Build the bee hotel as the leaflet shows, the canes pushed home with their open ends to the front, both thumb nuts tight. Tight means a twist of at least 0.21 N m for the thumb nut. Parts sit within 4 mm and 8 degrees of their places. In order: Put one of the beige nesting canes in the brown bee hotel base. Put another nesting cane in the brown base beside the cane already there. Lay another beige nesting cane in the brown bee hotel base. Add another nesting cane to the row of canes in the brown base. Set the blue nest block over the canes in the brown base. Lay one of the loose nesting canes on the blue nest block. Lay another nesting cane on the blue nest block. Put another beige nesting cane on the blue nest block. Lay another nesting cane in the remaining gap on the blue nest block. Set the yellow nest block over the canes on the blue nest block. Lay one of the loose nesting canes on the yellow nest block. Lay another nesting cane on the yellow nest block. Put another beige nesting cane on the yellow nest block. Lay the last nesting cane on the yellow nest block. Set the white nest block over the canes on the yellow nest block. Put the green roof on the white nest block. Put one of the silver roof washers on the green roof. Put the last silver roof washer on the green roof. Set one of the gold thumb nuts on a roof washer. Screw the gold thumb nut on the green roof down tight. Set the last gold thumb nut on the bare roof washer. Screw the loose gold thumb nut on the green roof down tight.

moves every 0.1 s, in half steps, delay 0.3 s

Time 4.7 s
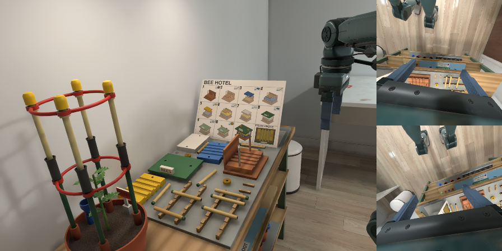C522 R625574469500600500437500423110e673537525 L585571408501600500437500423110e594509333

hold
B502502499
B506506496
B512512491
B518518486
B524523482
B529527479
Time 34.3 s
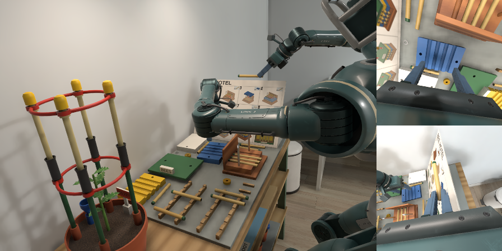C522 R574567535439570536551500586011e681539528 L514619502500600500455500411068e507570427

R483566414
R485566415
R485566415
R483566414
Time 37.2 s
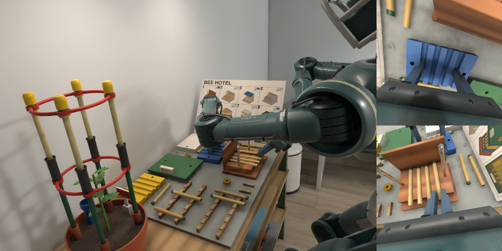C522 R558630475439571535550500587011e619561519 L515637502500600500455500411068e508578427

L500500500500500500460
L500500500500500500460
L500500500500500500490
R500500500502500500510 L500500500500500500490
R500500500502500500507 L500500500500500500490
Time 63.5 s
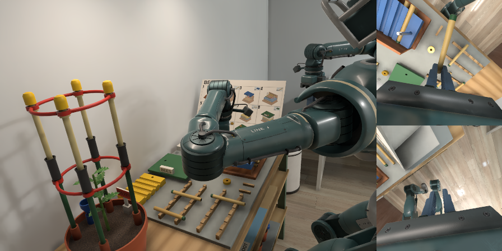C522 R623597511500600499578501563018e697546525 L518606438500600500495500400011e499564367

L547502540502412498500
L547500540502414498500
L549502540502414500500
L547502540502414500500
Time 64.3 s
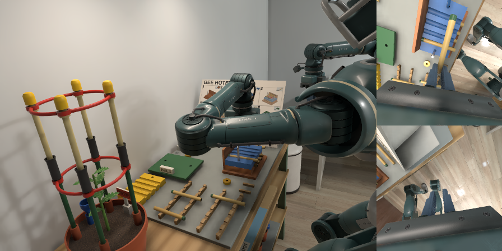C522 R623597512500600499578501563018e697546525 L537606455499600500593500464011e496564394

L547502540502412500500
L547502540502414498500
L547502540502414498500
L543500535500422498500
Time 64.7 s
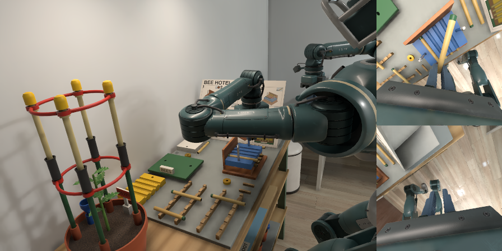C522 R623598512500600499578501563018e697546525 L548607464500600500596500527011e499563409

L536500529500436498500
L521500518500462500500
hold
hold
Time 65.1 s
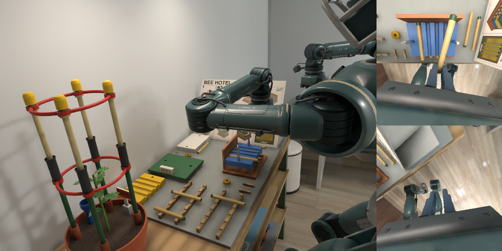C522 R623598512500600499578501563018e697546525 L557607472500600500564500577011e503562421

hold
hold
hold
L500500498
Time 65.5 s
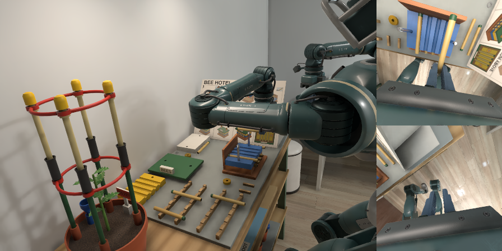C522 R623598512500600499578501563018e697546525 L560607475500600500550500587011e505562425

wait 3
L500536500
L500568500
L500578500502500498500
L498564502e500530494
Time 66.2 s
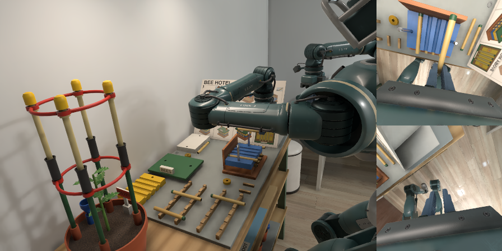C522 R623598512500600499578501563018e697546525 L560607474500600500550500586011e505562424

L498548502e500518496
L496532504
L494518504
L494508504
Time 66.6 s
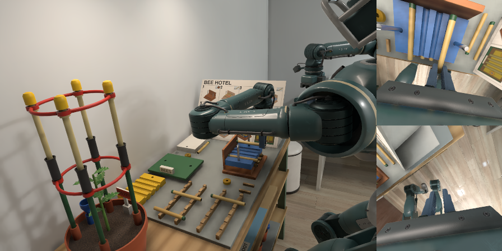C522 R623597512500600499578501563018e697546525 L560623474500600500550500586011e505569423

L496502504
L498500502500498500510
L500498500500498500507
hold
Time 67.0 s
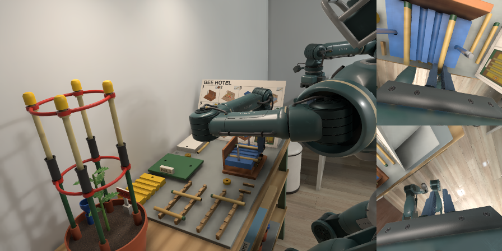C522 R623598512500600499578501563018e697546525 L558626475500600501550499586011e505571423

hold
L500500500
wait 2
L500466500
L498430500
L494406496
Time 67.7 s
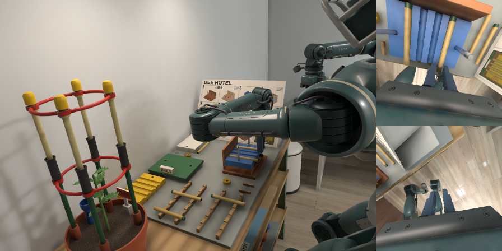C522 R623598512500600499578501563018e697546525 L558626475500600501549499587018e505571423

L485404487498500502508
L460426469
L437456453500502500500
L422488440
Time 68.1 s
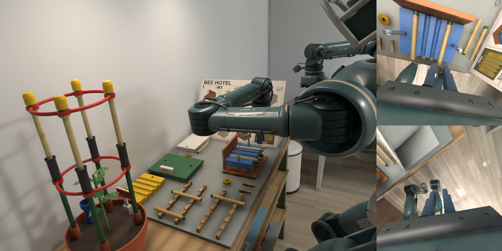C522 R623598512500600499578501563018e697546525 L558614475501600501549499587018e504565422

L417508435498502500500
L417518435
L417520435
L417520435500502500500
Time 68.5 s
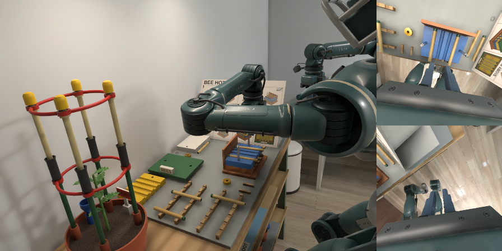C522 R623598512500600499578501563018e697546525 L546603466500600501550499586026e499561409

L417520435
L417520437500502502500
L417520437
L417518435
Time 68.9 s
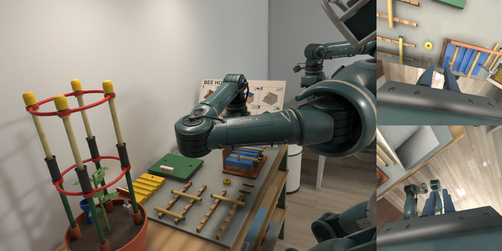C522 R623598512500600499578501563018e697546525 L529607452501600500551500586026e496564385

L417518435
L417520437498502500500
L417520437
L415520435
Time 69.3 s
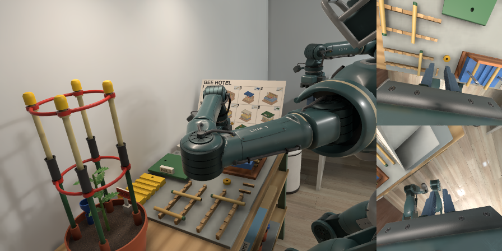C522 R623598512500600499578501563018e697546525 L511611438500600500552500585026e499564364

L415518435500502502500
L417518437
L419518438
L426518442
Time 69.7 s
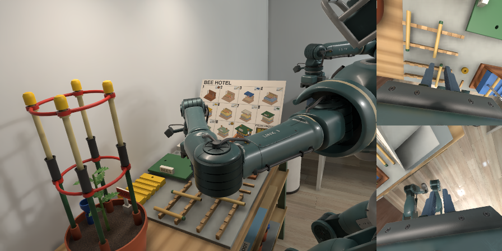C522 R623598512500600499578501563018e697546525 L493615424501600500553500585026e506564350

L437514453500502500500
L464508473
hold
hold
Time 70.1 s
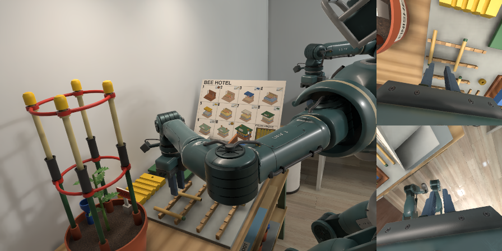C522 R623598512500600499578501563018e697546525 L477619410500600500553500585026e510562343

hold
L500500500
L500504500
L500526500
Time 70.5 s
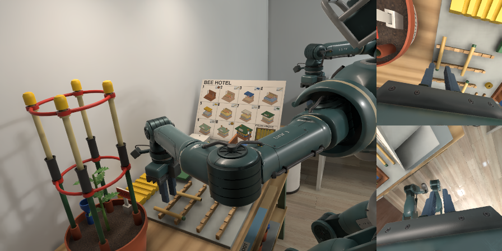C522 R623598512500600499578501563018e697546525 L472620407500600500554500584026e510562342

L502552500500498500500
L502560500
L502552500
L500542500
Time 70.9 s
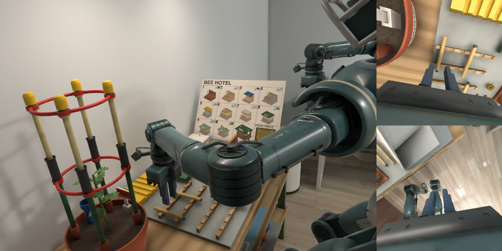C522 R623598512500600499578501563018e697546525 L472624407500600500554500584026e510562342

L500534500
L500524500
L500512500
L500506500
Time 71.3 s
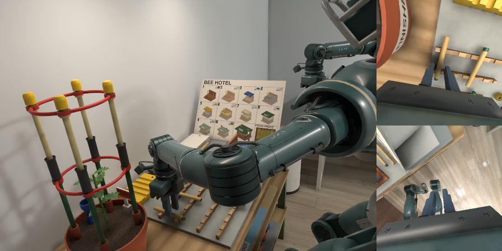C522 R623598512500600499578501563018e697546525 L472635406500600500553500585026e509563344

hold
hold
L500500500500500500474
hold
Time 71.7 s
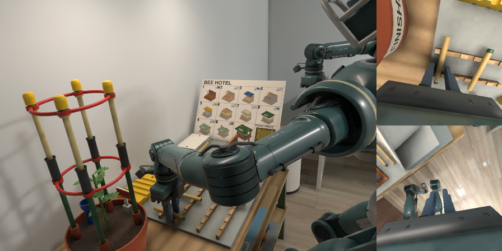C522 R623598512500600499578501563018e697546525 L472637406500600500553500585026e509563344

hold
hold
hold
hold
hold
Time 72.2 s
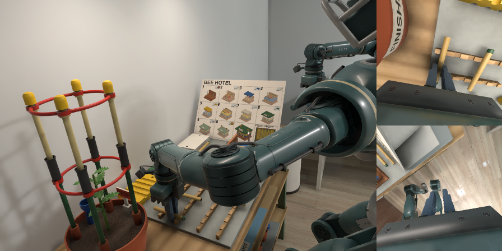C522 R623598512500600499578501563018e697546525 L472637406500600500553500585011e509563344

hold
L508470507500508500500
L517444515500522500500
L536442533500548500500
L554456548498570500500
L564464559498582500500
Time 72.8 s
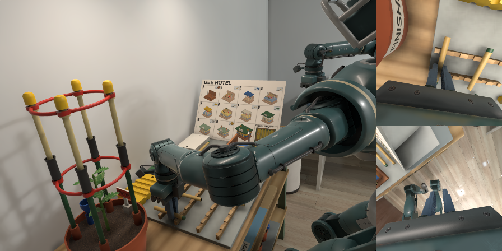C522 R623598512500600499578501563018e697546525 L473635407500600500555500584011e509563344

L565464561500584500500
L566462559500586500500
L566464559500586500500
L564464559500584500500
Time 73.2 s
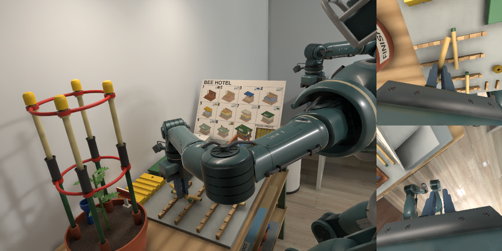C522 R623598512500600499578501563018e697546525 L483624416500600499586500551011e508564346

L564464559500584500500
L566464559498584500500e473500562
L566466559498584500500e476500572
L564464559500584500500e478498573
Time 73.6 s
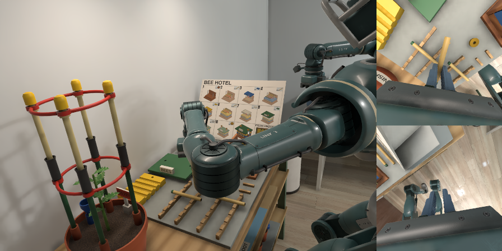C522 R623598512500600499578501563018e697546525 L496616429500600500600500491011e503566355

L566466559500584498500e482500577
L564464559500584500500
L564464559500584500500
L564464559500584500500
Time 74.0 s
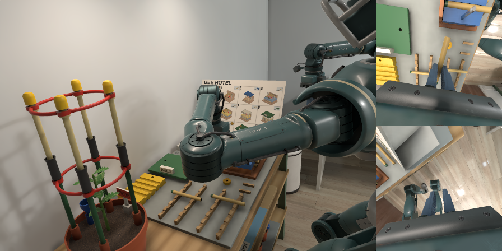C522 R623598512500600499578501563018e697546525 L510609442500600500575500434011e498566369

Re500500502 L564466559498584500500e501472590
L562468557498584500500e507464585
Re500496500 L560476553500582500500e514460573
L552498548500574500500e513480565
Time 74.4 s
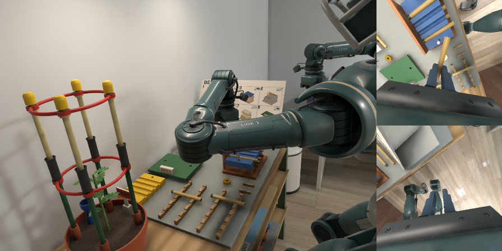C522 R623597512500600500578501563018e697546525 L524601455500600500523500403011e496565388

L545520542500562500500e512494553
L530550526500538500500e507518533
L515560513
L506544504
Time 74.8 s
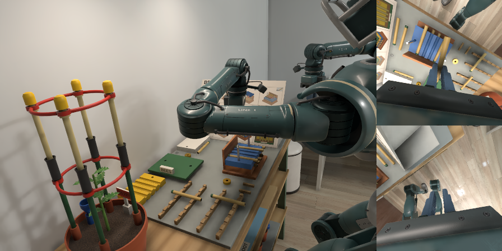C522 R623597512500600500578501563018e697545525 L536596467500600500465500406011e498558405

hold
hold
hold
hold
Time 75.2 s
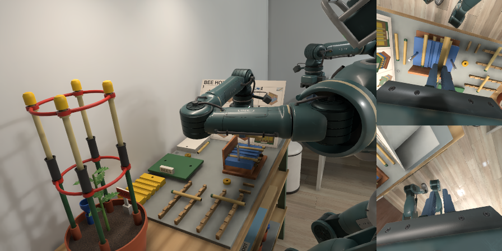C522 R623597512500600499578501563018e697546525 L540607470500600499450499414011e499562409

hold
L498534502
L496568506
L494578504500500498500
L496564504
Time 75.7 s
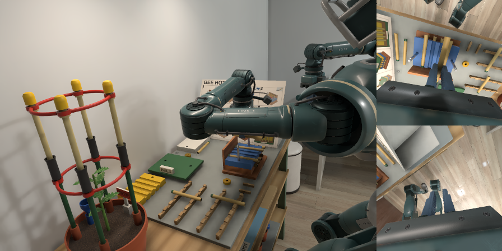C522 R623598512500600499578501563018e697546525 L540607471500600500450500413011e499562409

L498548502
L498532504
L494516504
L494506506
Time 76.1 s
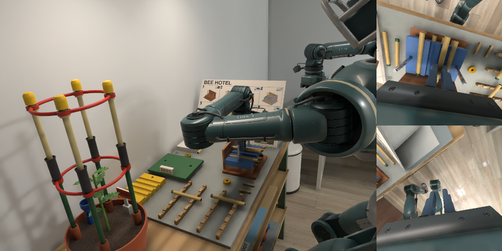C522 R623597511500600499578501563018e697546525 L539622471500600500450500413011e499569408

L496502504
L498500500500502500510
L500500500500502500507
L500500500
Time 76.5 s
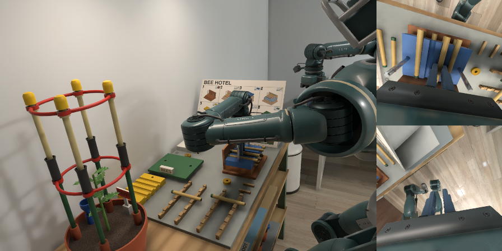C522 R623598512500600499578501563018e697546525 L538626472500600500450500413011e499571408

hold
hold
hold
L500468500
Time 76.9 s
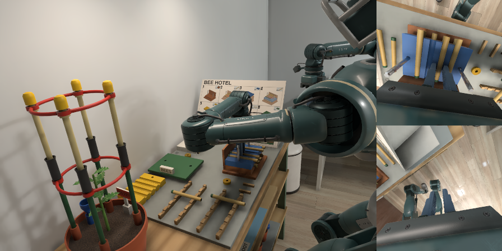C522 R623598512500600499578501563018e697546525 L538626472500600500449500414018e499571408

L500434498
L496410496
L493408487500498502508
L483430461
L471460434500500500500
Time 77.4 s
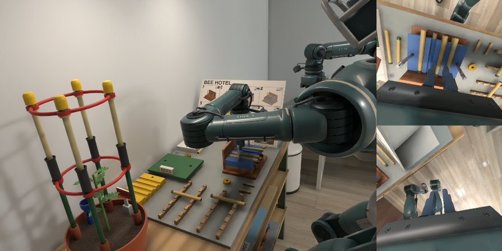C522 R623598512500600499578501563018e697546525 L538614472500600500449500414018e499566408

L462496417
L461520411
L463532411498502500500
L463534413
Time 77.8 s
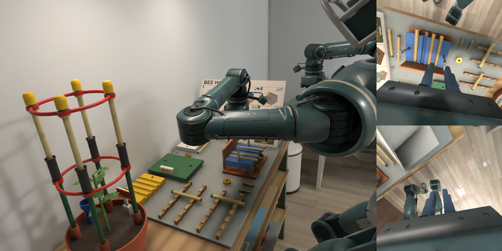C522 R623598512500600499578501563018e697546525 L534604462500600501450501414026e497562401

L463534413
L463532413
L463532413
L462532415
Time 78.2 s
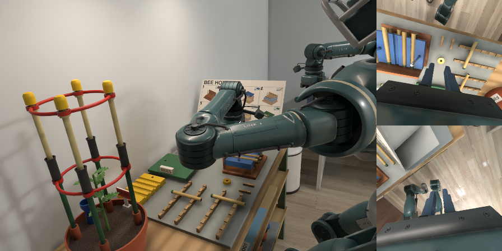C522 R623598512500600499578501563018e697546525 L526611443500600500449500414026e496564377

L466530423498502500500
L473524438
L485514465
L495504486
